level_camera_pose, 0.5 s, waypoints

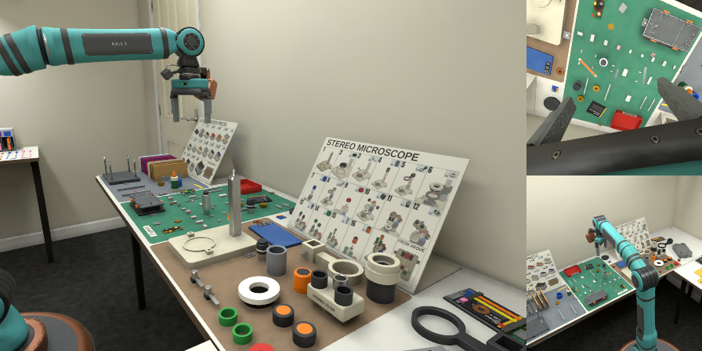R -226 84 1067, 0 100 0, -91 0 42, 110. Base. Camera 1182, 0 24 97, 100 0 0
R443521517500600500409500542110 B500500500

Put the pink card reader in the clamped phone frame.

B498403577
